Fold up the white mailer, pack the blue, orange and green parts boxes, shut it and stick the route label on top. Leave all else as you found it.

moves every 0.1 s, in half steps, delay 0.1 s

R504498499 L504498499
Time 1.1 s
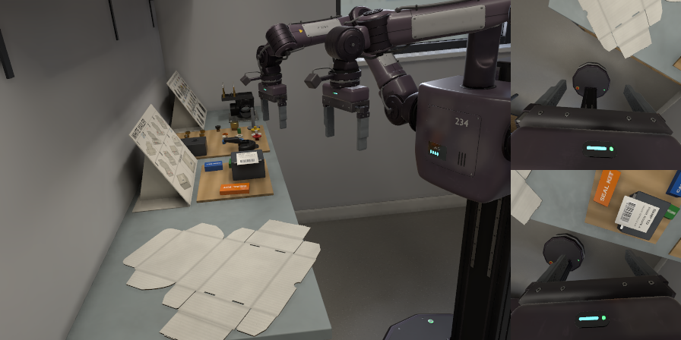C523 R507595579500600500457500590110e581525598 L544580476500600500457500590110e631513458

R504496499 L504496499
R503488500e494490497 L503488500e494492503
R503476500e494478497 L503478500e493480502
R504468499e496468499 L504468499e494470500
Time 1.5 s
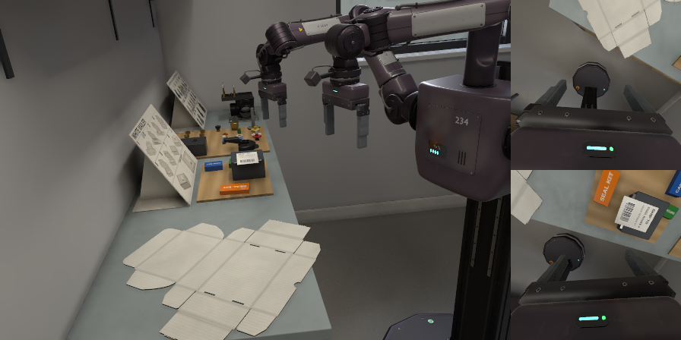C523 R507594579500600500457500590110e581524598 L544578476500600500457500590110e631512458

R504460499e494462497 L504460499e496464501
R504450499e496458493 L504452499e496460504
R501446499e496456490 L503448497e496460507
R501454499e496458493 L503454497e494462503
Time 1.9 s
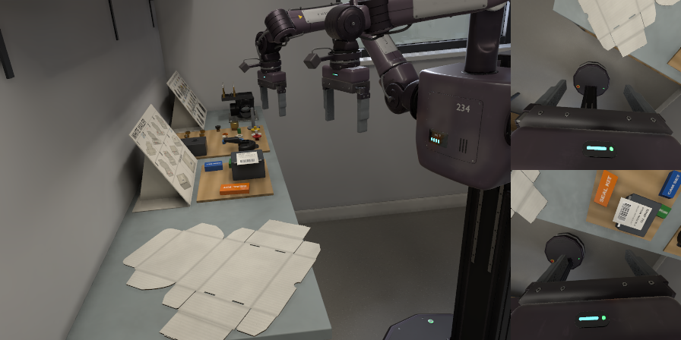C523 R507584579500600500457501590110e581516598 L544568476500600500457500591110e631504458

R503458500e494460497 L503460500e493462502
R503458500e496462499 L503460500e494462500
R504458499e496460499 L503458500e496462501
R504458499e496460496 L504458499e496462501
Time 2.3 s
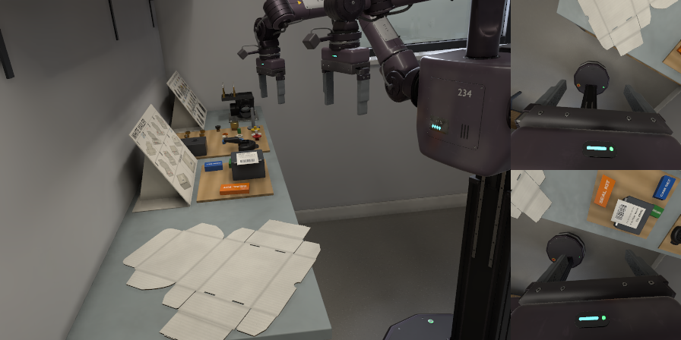C523 R507574579500600500457501590110e581506597 L544559475500600500458500591110e631495458

R504460499e494462497 L504460499e494462500
R504458499e494460497 L504460499e493462502
R503456500e496460496 L504458499e493462502
R503460500e494462497 L503460500e493462502
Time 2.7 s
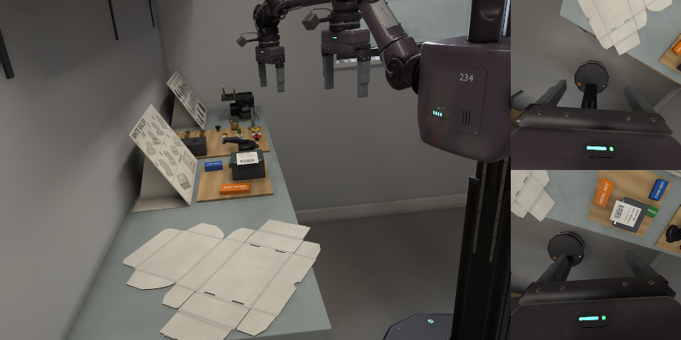C523 R507565579500600500457500590110e581497597 L544550475500600500457500590110e631486458

R504460499e494462497 L503460500e494462500
R504458499e494460497 L504460499e496462501
R504458499e494460497 L504460499e494462500
R504458499e494460497 L504460499e493462502
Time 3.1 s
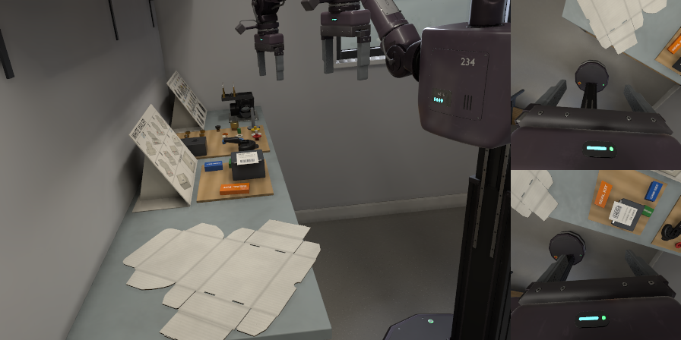C523 R507556579500600500457501590110e581488597 L544541476500600500457500591110e631477458

R503460500e494460497 L504460499e493462502
R503460500e494460497 L504460499e494462503
R504458499e494460497 L504458499e494462503
R503460497e494462497 L504460499e493462502
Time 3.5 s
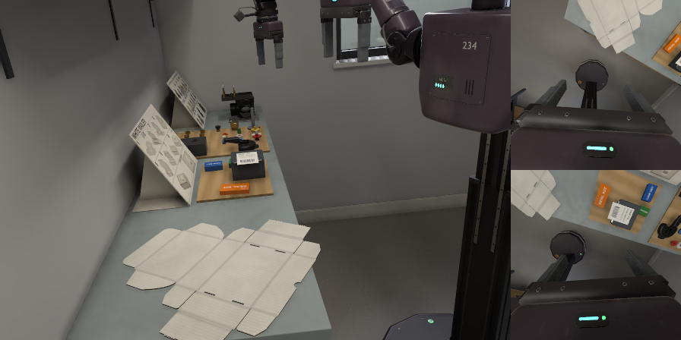C523 R507548579500600500457500590110e581479597 L544532476500600500458500591110e631468458

R504466499e493464502 L504468499e493462499
R504478499e493474504 L504480499e491472497
R504490499 L504490499e492488500
hold
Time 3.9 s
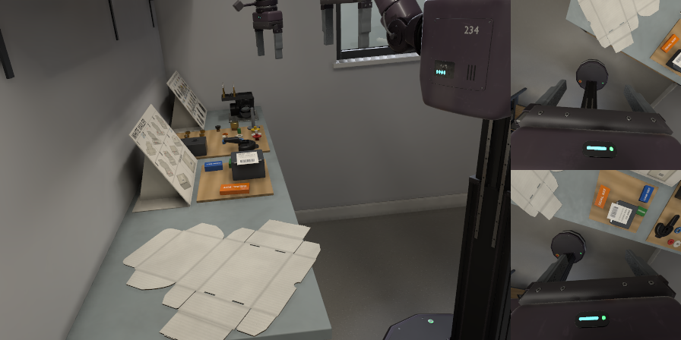C523 R507542579500600500457500590110e581471598 L545526476500600500457500590110e631460458

hold
hold
hold
R504496499 B501500499
B506502493
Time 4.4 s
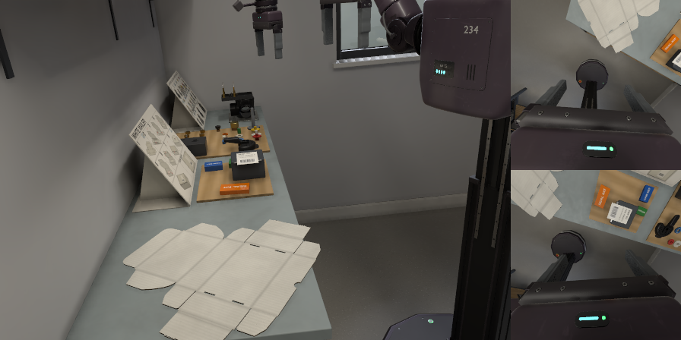C523 R507542579500600500457500590110e581471598 L544526476500600500457500591110e631459458

L501498499 B515504484
B525505474
B532507465
B538508458
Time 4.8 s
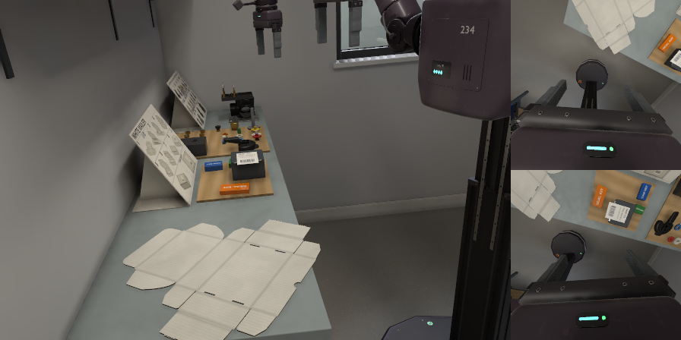C523 R506541582500600500462500592110e579471597 L539525477500600500462500592110e622459455

B543509454
B546509452
B546509451
B544509452
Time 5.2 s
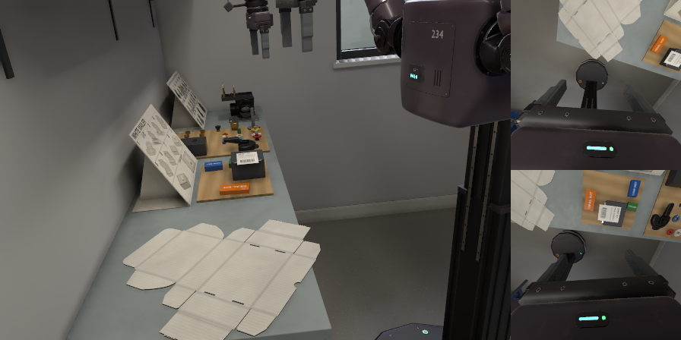C523 R499542589500600500475500597110e576471595 L517526481500600500475500597110e598459448

B540508456
B534507462
B527506470
B519505480
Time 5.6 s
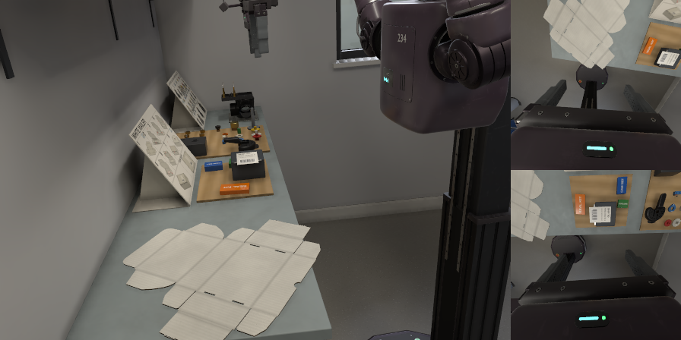C523 R496542598500600500488500599110e573471594 L498526489500600500489500599110e575459445

B510503489
hold
hold
hold
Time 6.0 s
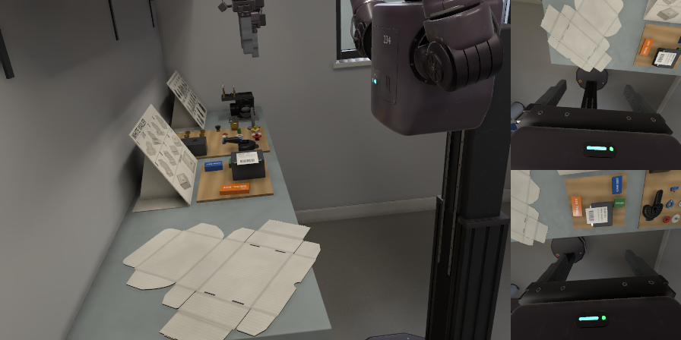C523 R495542601500600500493500600110e572471593 L493526491500600500493500600110e568459444

hold
hold
hold
hold
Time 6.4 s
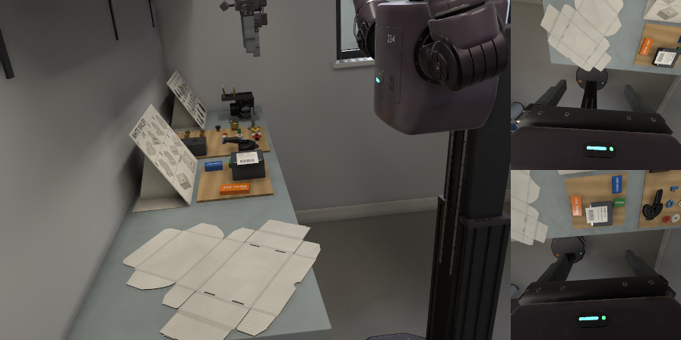C523 R496541601500600500493501600110e571471593 L494526492500600500493500600110e568459444

hold
hold
L504498499
L500502497500496500500
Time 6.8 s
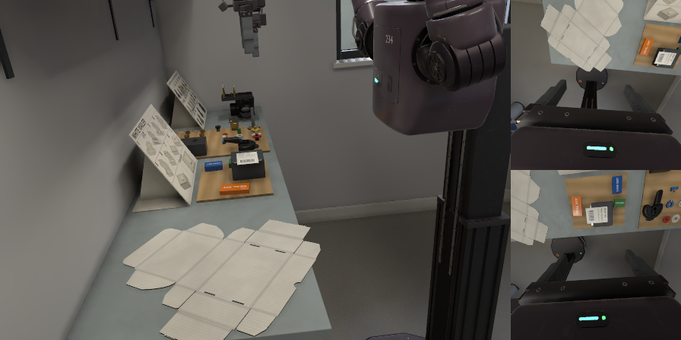C523 R495541601500600500493500600110e572471593 L493526491500600500493500600110e568459444

L494506497503490500500
L493508499504486499500
R501498496 L491512497504480499500
L489514497506472500500
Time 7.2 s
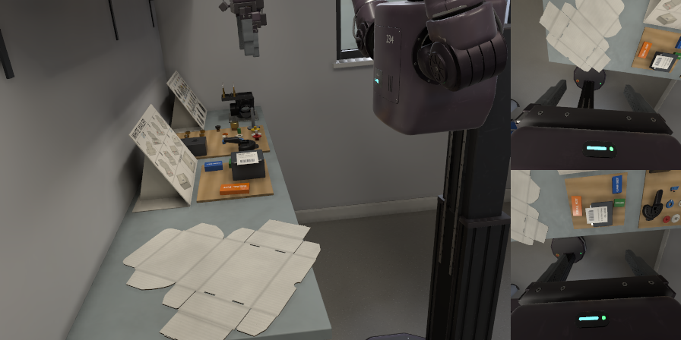C523 R495542601500600500493501600110e571471593 L492527492501600501486499599110e566460443

L486516500508466500500
L483522500510460498500
L479526496508454497500e467514485
L474530495510448496500e466516484
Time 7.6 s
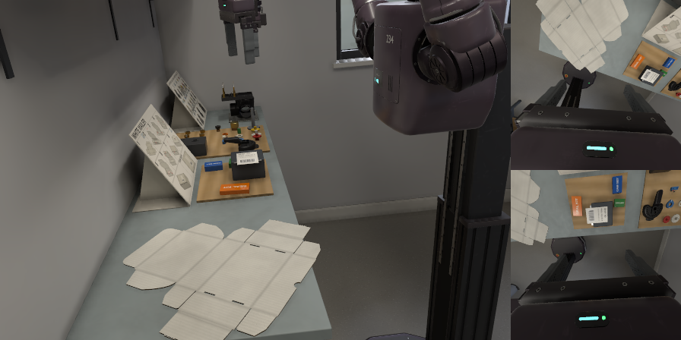C523 R495541601500600500493500600110e571471593 L488531492501600507461494592110e560462439

L474534495511442494500
L473536493510438493500
L470540491510434490500
L470546488511428488500e454534473
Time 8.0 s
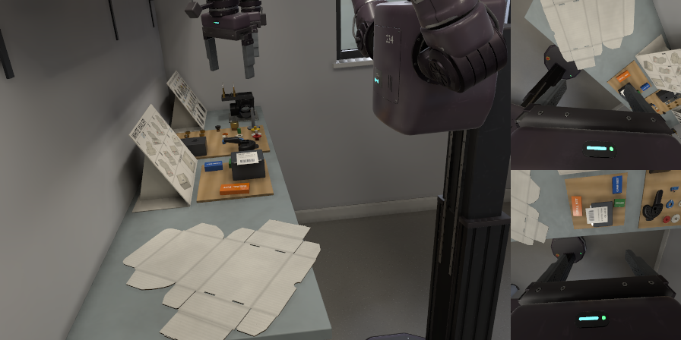C523 R495542601500600500493500600110e571471593 L482539491501599514425491565110e551466434

L470550482510424487500e456536471
L470554479510422484500e456540471
L470558477508418483500
L471562472507414481500
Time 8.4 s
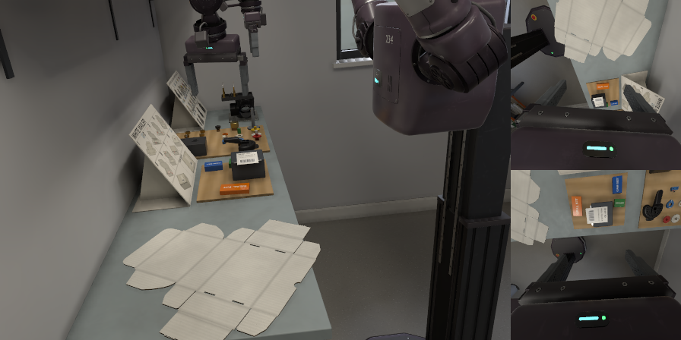C523 R495542601500600500493500600110e571471593 L474550488501597522401498513110e542474427

L474564469507414479500
L478568465505414477500
L482572461502412477500e467552471
L485574458501412476500e473552474
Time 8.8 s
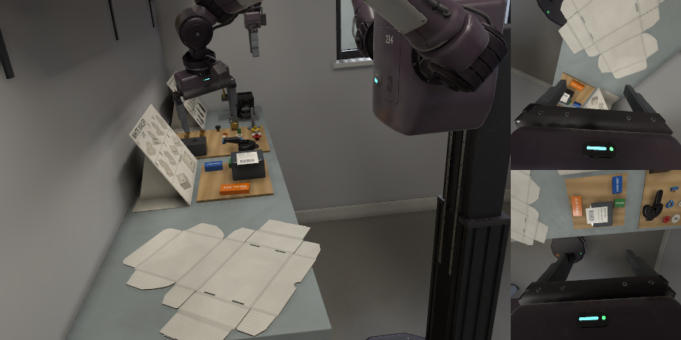C523 R495542601500600500493500600110e572471593 L467565482500596527416515448110e533486419

L489576454501414476500
L493578452498416476500
L500576450495418476500
L505576449495422476500
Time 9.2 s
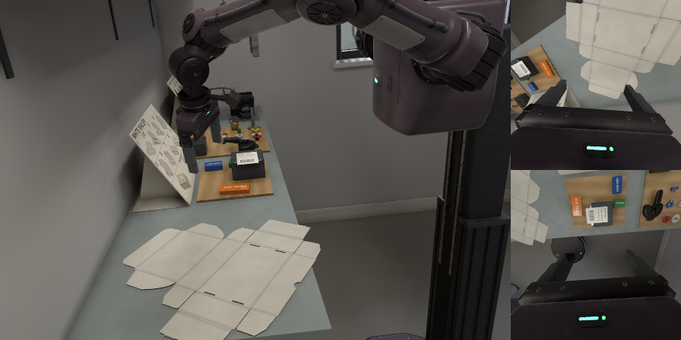C523 R495542601500600500493500600110e572471593 L464583472501596527470526408110e528498411

L507572449495426479500
L512570450494428480500
L516566452493432482500
L517562453491440483500
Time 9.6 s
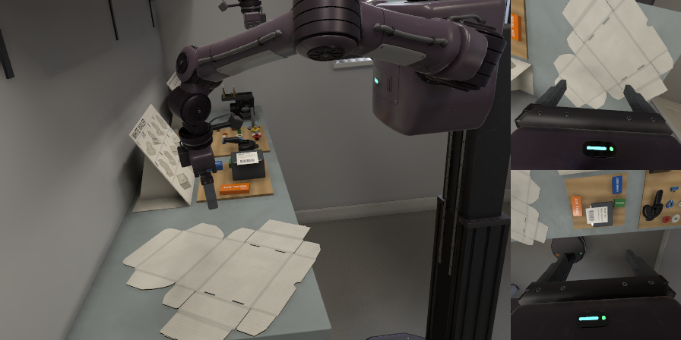C523 R495542601500600500493500600110e572471593 L465600461502597524531522407110e525510405

L519556457491446483500
L519550460491450486500
L519544463493456487500
L519536469493464490500
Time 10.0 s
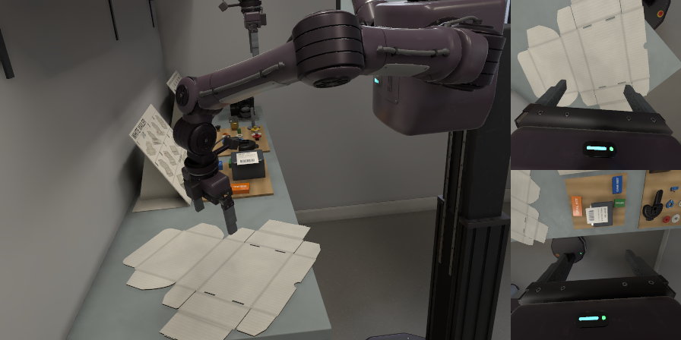C523 R495542601500600500493500600110e572471593 L469613452505598519570510429110e525519401

L518530473494470492500
L515522478496476493500
L511514486496484496500
L507508493497492497500
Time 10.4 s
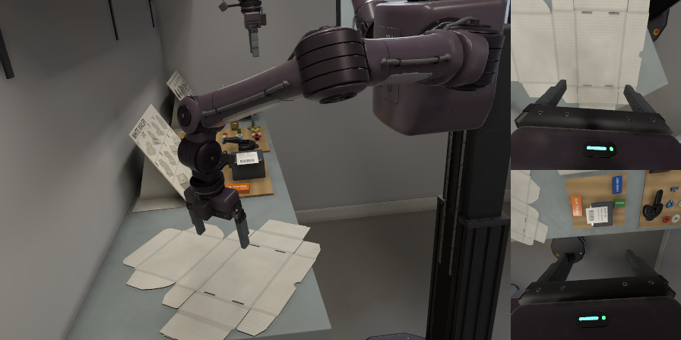C523 R495542601500600500493500600110e572471593 L472620446508598516585501448110e526523398

hold
L503500497
L503498497
hold
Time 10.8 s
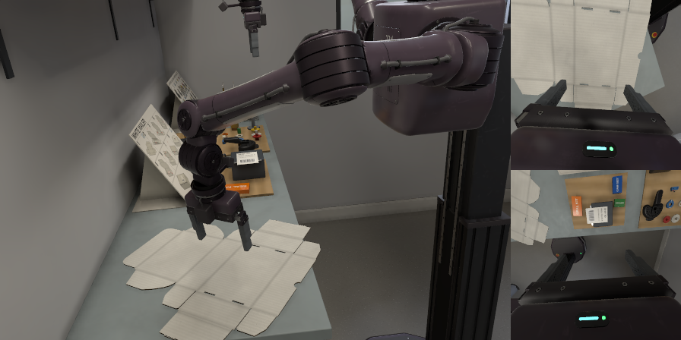C523 R495542601500600500493500600110e572471593 L472621445509598515587499451110e526524398

hold
hold
L504498499
L506498497
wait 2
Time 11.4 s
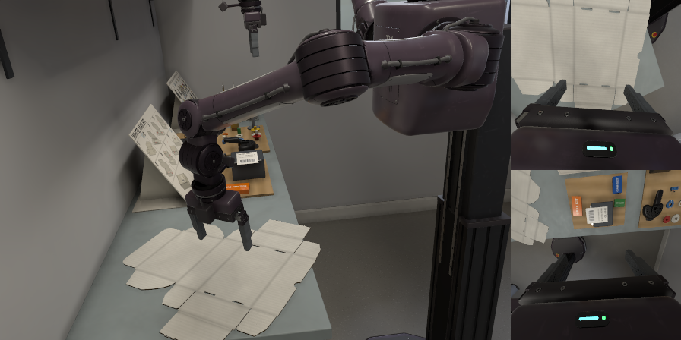C523 R495542601500600500493500600110e572471593 L473621445509598515587500451110e526524398

hold
R503498500
R504500504499502501500
R506504508497504503500
R509506514496506504500
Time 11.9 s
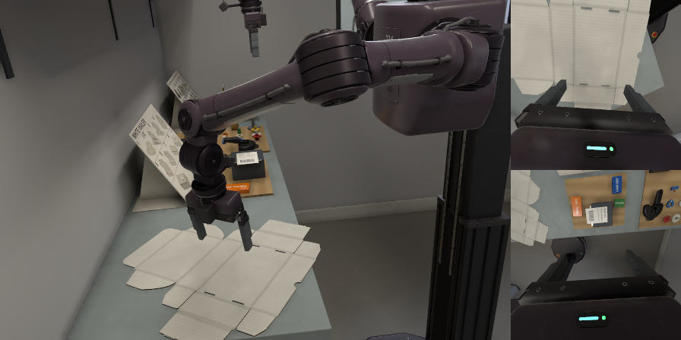C523 R495542602500600499494501600110e572472593 L473621444509598515587500451110e526524398

R510510521496508504500
R510516524494510506500
R509520525492510509500
R510526527490512507500
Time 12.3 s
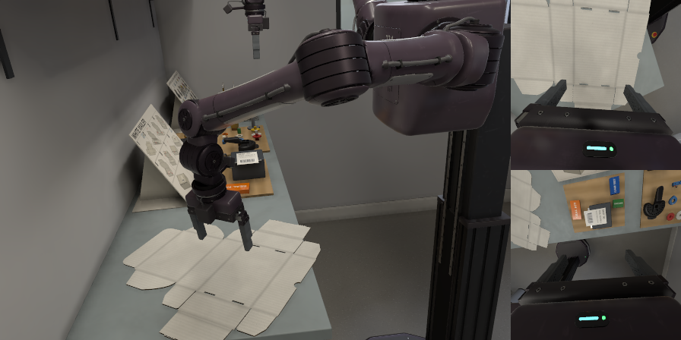C523 R497545607495600494500506600110e575475598 L473621444509598515587500451110e526524398

R509532525489512509500
R506538523489512509500
R506546517486514509500e512558545
R500554508485514507500e511568546
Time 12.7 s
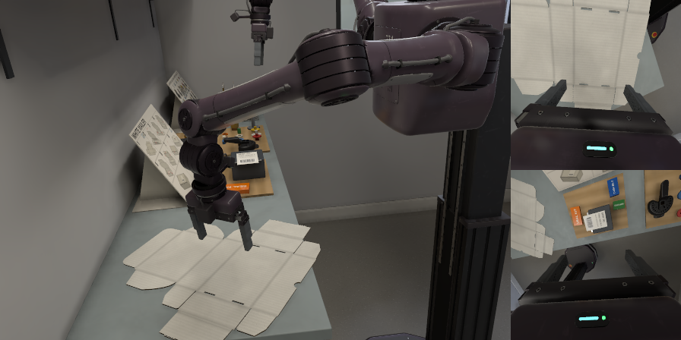C523 R498553613488598486509515598110e581484607 L473621445509598515587500451110e526524398

R494562500483512509500e505572544
R488568489482510507500e501578540
R484574473480506506500e492582534
R478580459482504505500e482588530
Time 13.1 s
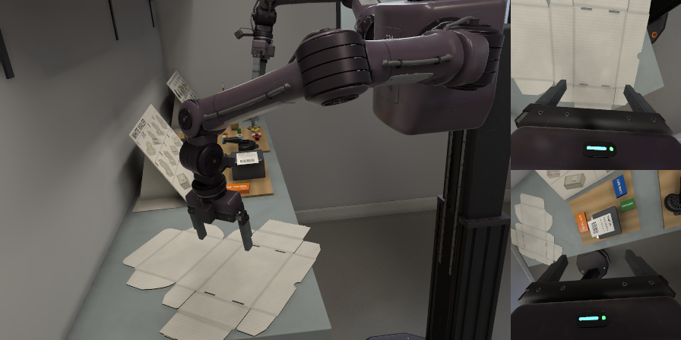C523 R495568612481595473516530594110e583500617 L473621445509598515587500451110e526524398

R479588444482500502500e474592525
R483598428480494498500e464596518
R480600411482490496500e451598511
R478594393484486496500
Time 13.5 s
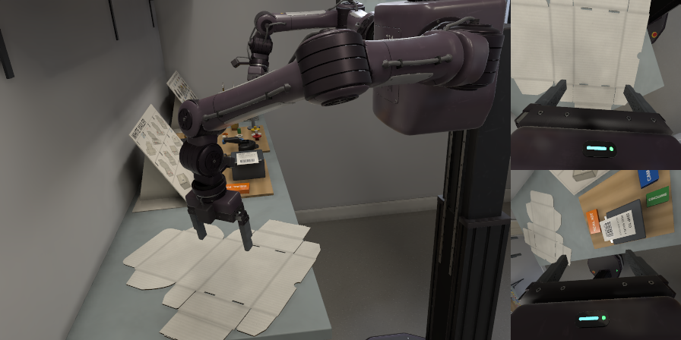C523 R490589599482589459514544589110e579520622 L473621445509598515587500451110e526524398

R478584376486480497500e435592490
R477574362489476497500e426582479
R479562352492474500500e420570470
R484550346496472501500e416562461
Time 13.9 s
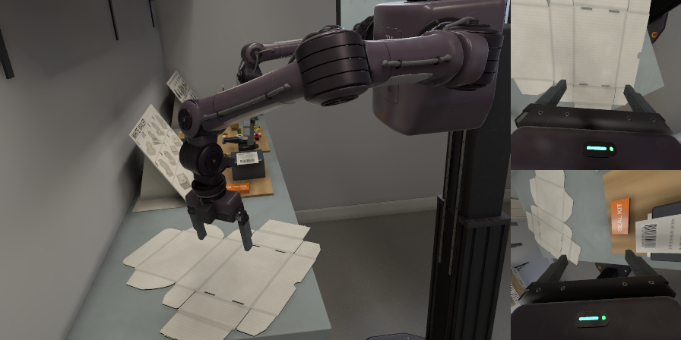C523 R484608570492585448501552585110e565539620 L473621445509598515587500451110e526524398

R491540345497468503500e411556451
R496530346500466506500e410540444
R501522351504466507500e410524438
R509514358507466510500e414514434
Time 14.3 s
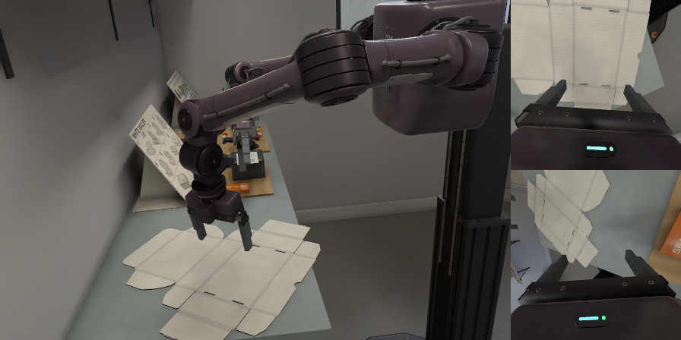C523 R482617536504584447479553582110e546550610 L473621444509598515587500451110e526524398

R514510367509466511500e419508428
R519506379510466513500e425500425
R521504392513466515500e429488424
R522502405514466517500e436484422
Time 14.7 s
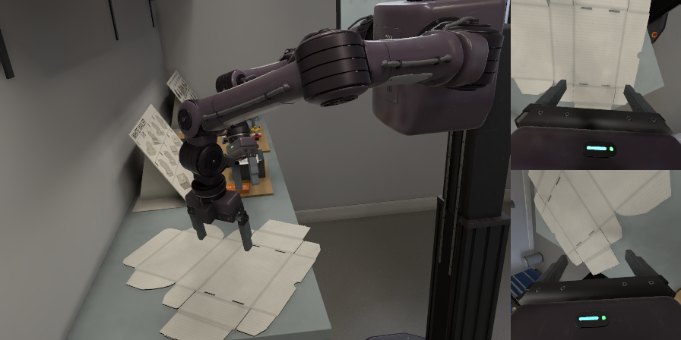C523 R484619507509589455453544577110e529552595 L473621444509598515587500451110e526524398

R521502418514468517500e445478425
R520502430516472518500e452472426
R517502442516474518500e460470431
R516502452513476518500e468472436
